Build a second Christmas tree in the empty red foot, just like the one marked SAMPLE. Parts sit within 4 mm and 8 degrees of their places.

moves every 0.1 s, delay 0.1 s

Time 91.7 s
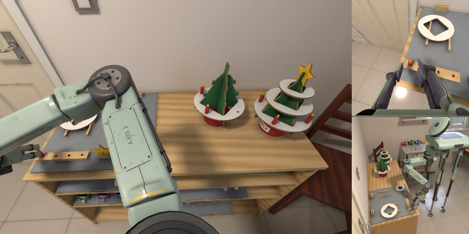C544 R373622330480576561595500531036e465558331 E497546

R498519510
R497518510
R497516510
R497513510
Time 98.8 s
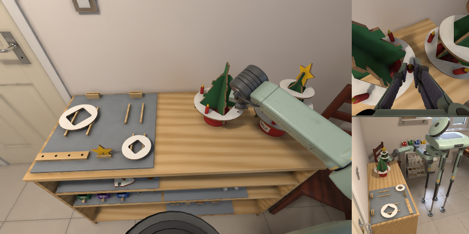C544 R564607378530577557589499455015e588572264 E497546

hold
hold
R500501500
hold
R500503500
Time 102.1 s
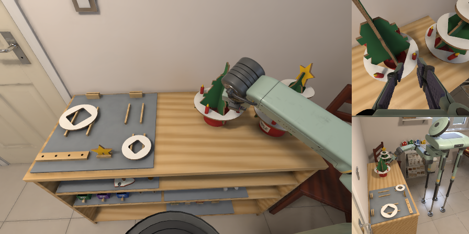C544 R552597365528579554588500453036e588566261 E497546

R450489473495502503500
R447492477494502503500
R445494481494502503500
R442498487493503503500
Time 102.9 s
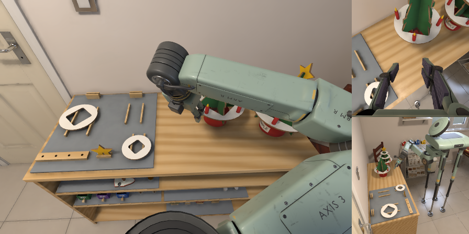C544 R508593352524588540585500448056e577550288 E497546

R443510508494502504500
R444512511495502504500
R443513513495502504500
R444514515495502504500
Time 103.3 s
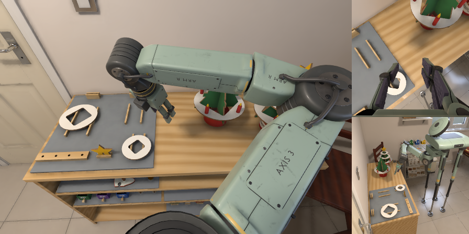C544 R485597355522592532583500444056e561545308 E497546

R445514517495502504500
R447515518496502504500
R445516519496502504500
R447516519496502504500e455516527
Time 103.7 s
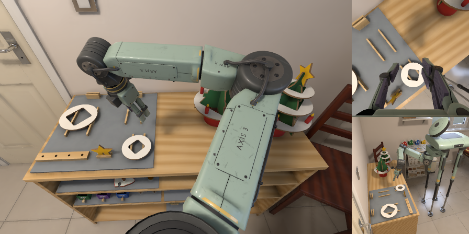C544 R462603362518595524581499442056e541547324 E497546

R447516519496502505500
R447516520496501505500
R447516520496501504500
R447515518496502504500
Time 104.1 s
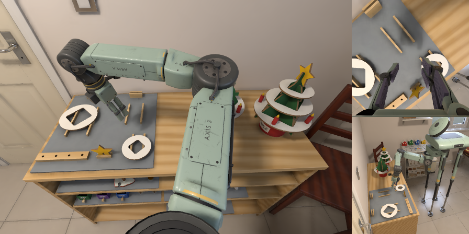C544 R440610370514598517580499439056e521553334 E497546

R446515517496502505500
R446514516496502505500
R444513515496502505500
R445511512497502505500
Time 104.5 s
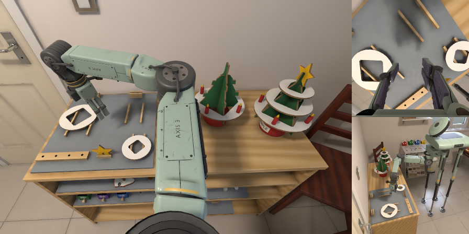C544 R417616376509599509577499437056e500559338 E497546

R450510509497502504500
R461507507498501503500
R475505505499501503500
R489502504
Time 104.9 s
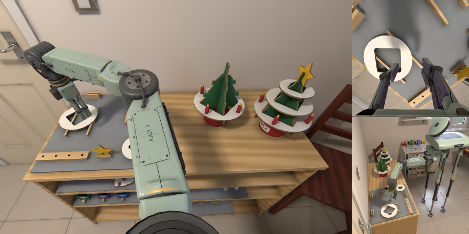C544 R399619379505600504576499435056e478564336 E497546

R497501502
hold
hold
R500504500
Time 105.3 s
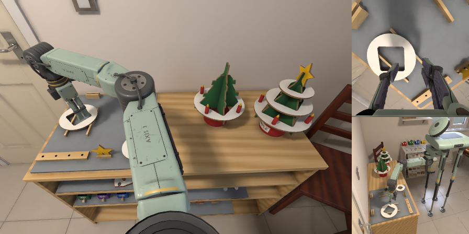C544 R397620380503600504576500435056e475564336 E497546

R500509500
R500518501
R500524501
R500526501
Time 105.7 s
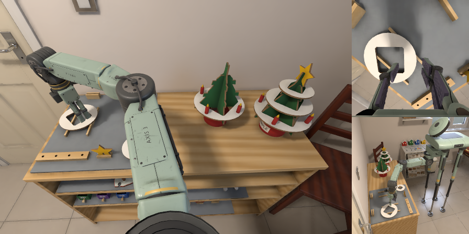C544 R397625380503600504576500435056e476566336 E497546

R500523500
R500518500
R500513500
R500510500
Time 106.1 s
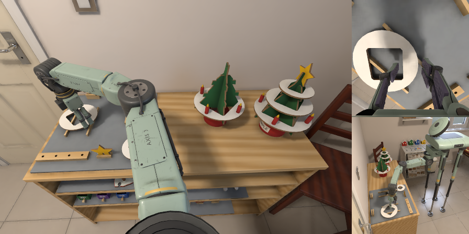C544 R397634380503600504576500435056e476571337 E497546

R500506500
R500503500
hold
R500500500500500500475
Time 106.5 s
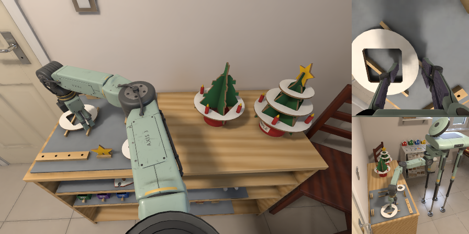C544 R397636380503600504576500435056e476572337 E497546

hold
hold
hold
hold
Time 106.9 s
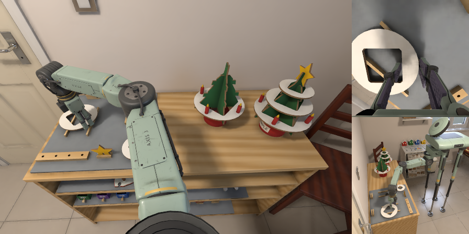C544 R397636380503600504576500435040e476572337 E497546

hold
hold
hold
R500498500500500500490
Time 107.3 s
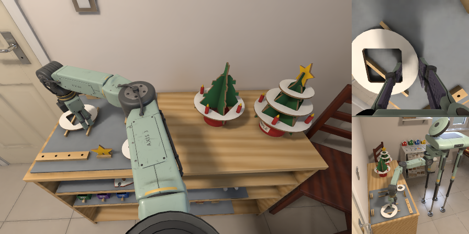C544 R397636380503600504576500435038e476572337 E497546

R500494500
R500487500
R500478500
R500475500
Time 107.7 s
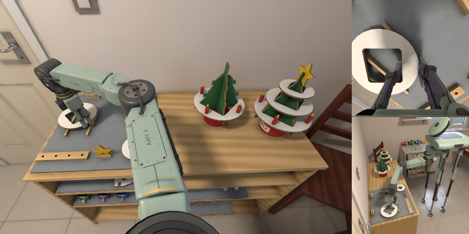C544 R397632380503600504576501435038e476571337 E497546

R500478500
R500487500
R500495500
hold
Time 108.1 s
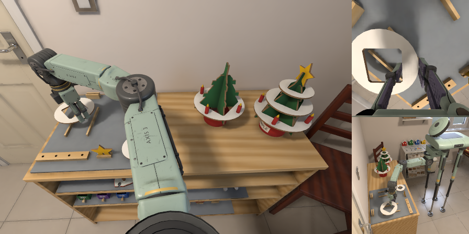C544 R397625380503600504576500435038e476567336 E497546

hold
R506496500
R514491500
R527482500
R537476499
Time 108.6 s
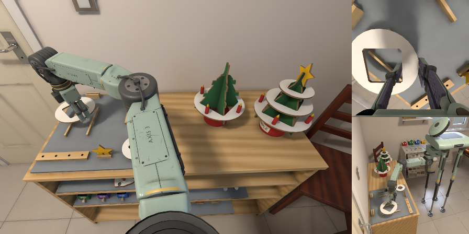C544 R399623380503600505576501435038e478566337 E497546

R545471498e543488505
R548470497499500499500
R548470497
R548470496
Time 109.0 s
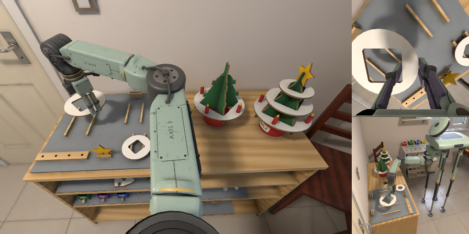C544 R416612379503600505576501435038e496560338 E497546

R549469495
R549470495
R550470495
R548472494
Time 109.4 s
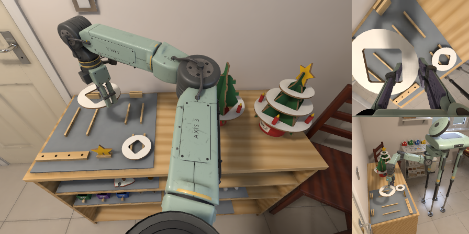C544 R436600378503600505576501435038e514554336 E497546

R548472494
R550472494
R550473494e537492482
R551474494e535495482
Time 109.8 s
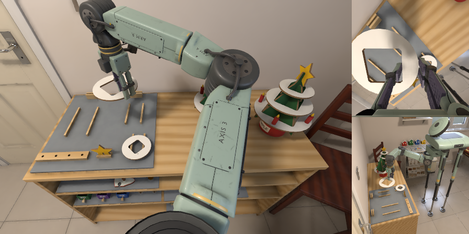C544 R456588375503600505576501435038e531548330 E497546

R551475494499501500500e534492479
R551476494
R552477495e530481471
R552478497e528482470
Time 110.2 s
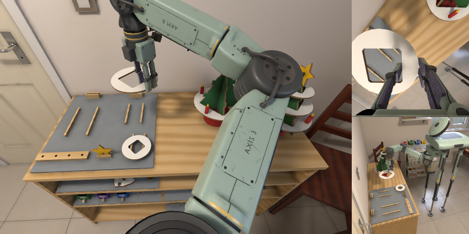C544 R477578373503600504575501434038e545545321 E497546

R552479498e526489473
R553481498e524496477
R554484500e522499478
R556485502500501499500e520500479
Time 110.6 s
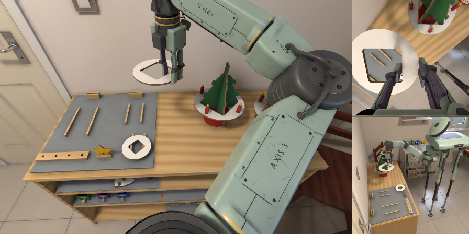C544 R498569372503600504575501434038e556540310 E497546

R554488503
R554490505
R556493508e511491480
R556495510e508490482
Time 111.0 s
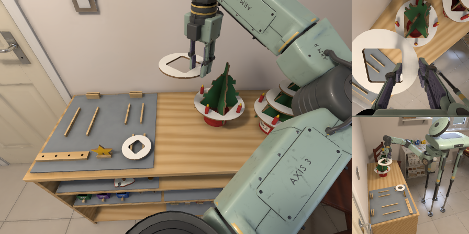C544 R521564373503600504575500434038e564540302 E497546

R556498513
R553501515
R551504517
R547505517
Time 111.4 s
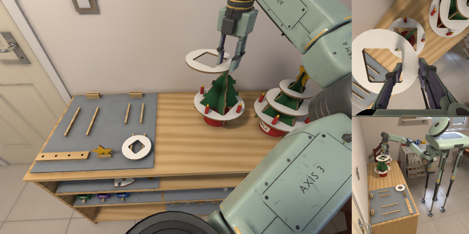C544 R543563378503600504575500433038e567539297 E497546

R534505514
R522504509
R509502505
R503500502
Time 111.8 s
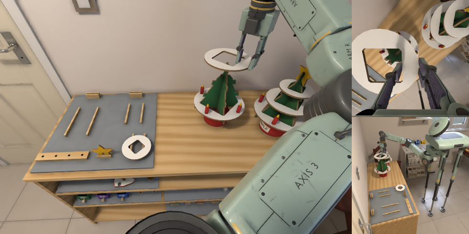C544 R559565383503600504575500434038e566540299 E497546

hold
hold
R500504500
R500509500
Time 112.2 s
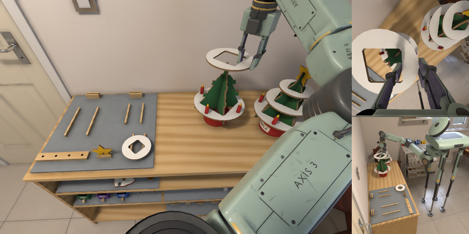C544 R559565384504600504575500433038e566540299 E497546

R500517500
R500523500
R499530499
R499534500
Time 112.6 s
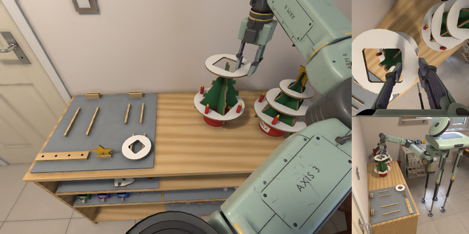C544 R559572384504600504575500433038e568543298 E497546

R500537500
R500537500
R500536500
R500534500
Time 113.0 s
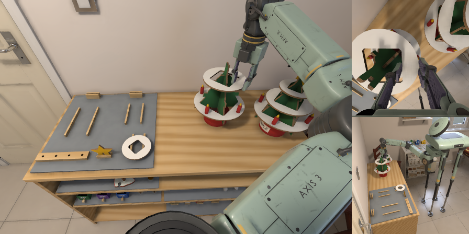C544 R559587384504600504575500433038e572550296 E497546

R500529500
R500521500501500500500
R500516499
R500512500
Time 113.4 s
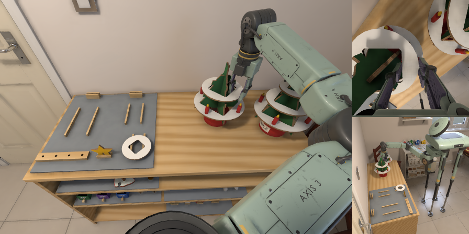C544 R559599384504600505575500433038e575556295 E497546

R500508500
R500505500
R500503500
hold
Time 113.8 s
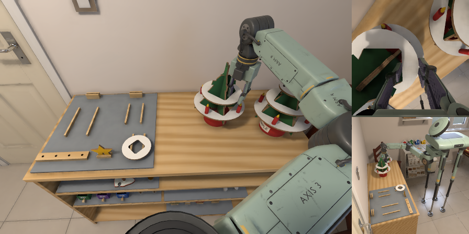C544 R559602384504600505575500433038e576558294 E497546

hold
R500500500500500500510
R500500500500500500507
hold
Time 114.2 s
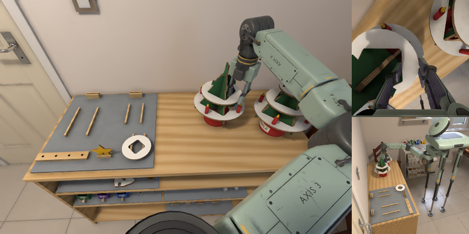C544 R559602384503600505575500433040e576558294 E497546

hold
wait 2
R500497500
R501492500
R503486498
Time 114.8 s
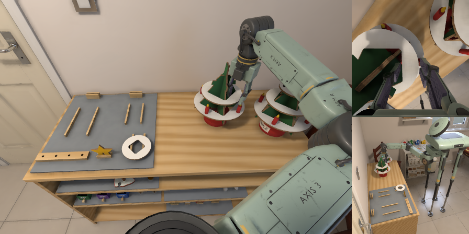C544 R559601384504600505575500433045e576558294 E497546

R506481494
R511478485
R512478476501499499500e508485477
R499476471501498498500e507478471
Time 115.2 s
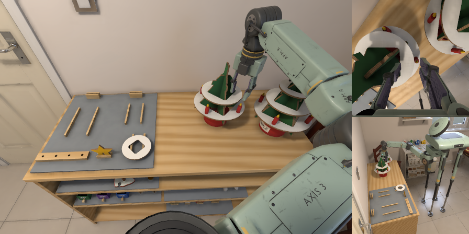C544 R562594381504600505575500433045e576555292 E497546

R482473470502497498540e505477472
R468473471502495498540
R462475471502495498540
R458481473503494498540
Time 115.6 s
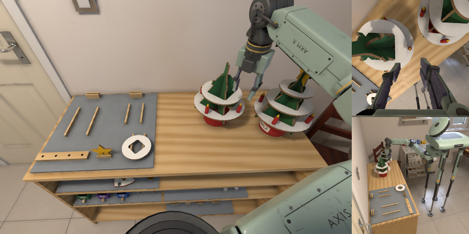C544 R556584369506599508578500437051e579546281 E497546

R454487474503494498540
R450497477503493498540
R447505480503493498540
R449513485504493498536
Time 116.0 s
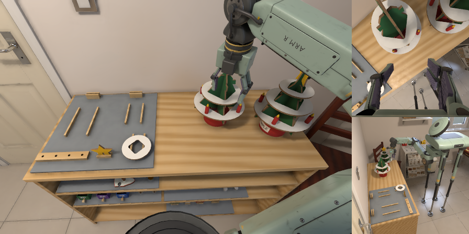C544 R538578358510599514583500444084e579541276 E497546

R449519488504494498500
R449525490504493498500
R451528493503493498500e493504524
R452531494503494499500e493519535
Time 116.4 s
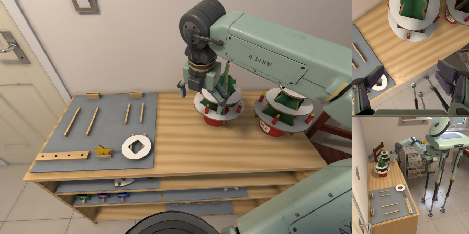C544 R517585353512597521587500452119e576539280 E497546

R454532496504494499500e490520538
R453534496504494499500e485513537
R455533496504494499500
R453534496505494499500
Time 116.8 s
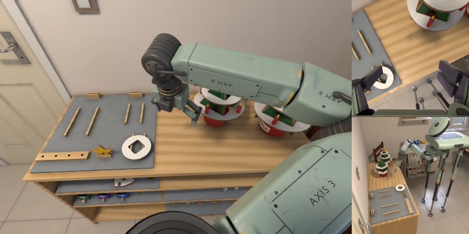C544 R498599351513595527591500459120e572545294 E497546

R454533496505494499500
R453532495504493499500
R453529494504493499500
R453527493505494499500
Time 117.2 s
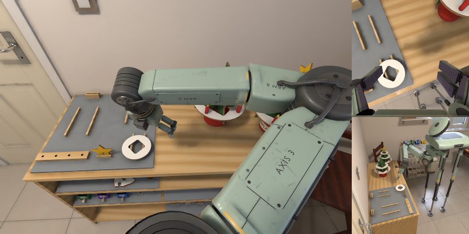C544 R479612349512593534594500467120e560545309 E497546

R456523492505494499500
R467516493503495499500
R478511495502497500500
R490505498
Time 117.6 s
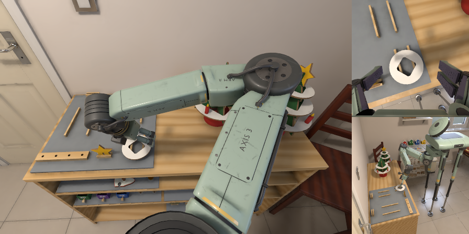C544 R462622346511591540597499475120e543547323 E497546

hold
hold
R500500500
R500501500
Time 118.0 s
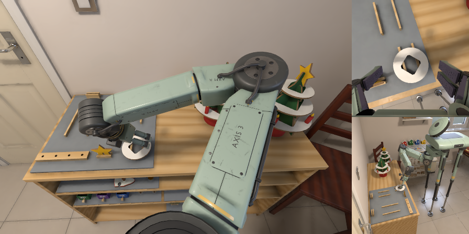C544 R459623345510591541597500476120e541547325 E497546

R500504501
R501509502
R501517503
R502524504
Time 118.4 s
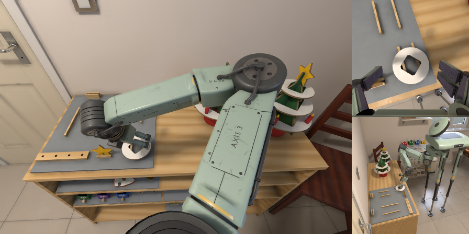C544 R459626346510591541597500476120e541548325 E497546

R502526505
R503524506
R502520506
R502515506
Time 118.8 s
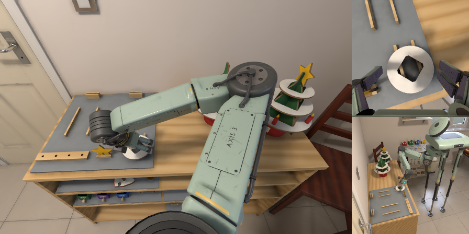C544 R460636348510591541597500476120e540553327 E497546

R501510505
R501507503
R500504501
hold
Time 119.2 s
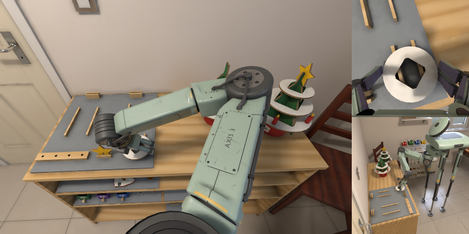C544 R461640350510591541597500476120e540556328 E497546

hold
R500500500500501500487
hold
hold
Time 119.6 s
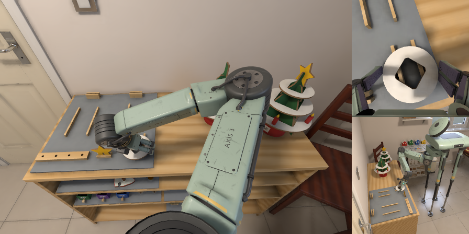C544 R461640350510591541597500475118e540557328 E497546

hold
hold
hold
R500499500500500500490
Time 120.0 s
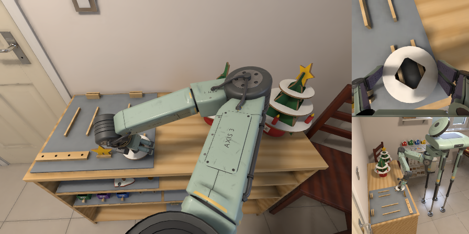C544 R461640350511591541597500475114e540557328 E497546

R500496500
R500492500
R500483500
R500476500
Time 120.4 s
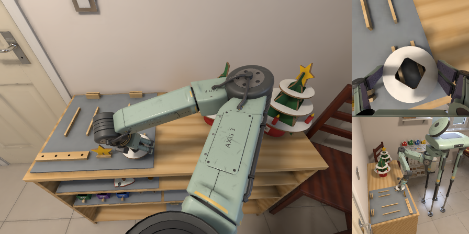C544 R461638349511591541597500475114e540556327 E497546

R500476500
R500483500
R500491500
hold
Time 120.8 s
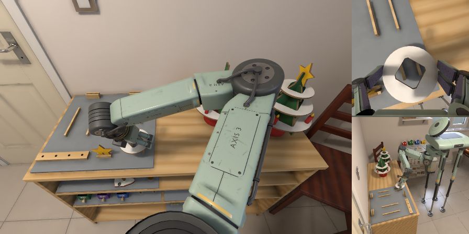C544 R461629349510591541597500475114e542551325 E497546

hold
hold
R504494502
R509486505
R517473509
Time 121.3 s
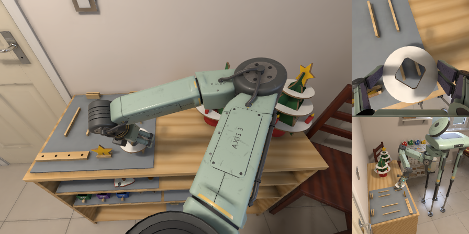C544 R462627350511591541597500475114e542550325 E497546

R523463513500499500500e527496480
R527457515e530503479
R530455516e528500477
R531455517e524492475
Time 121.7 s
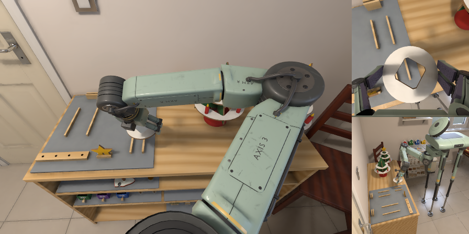C544 R471612355510591541597500476114e552548317 E497546

R532456517500500499500e520489475
R534457518
R536458519
R536460520
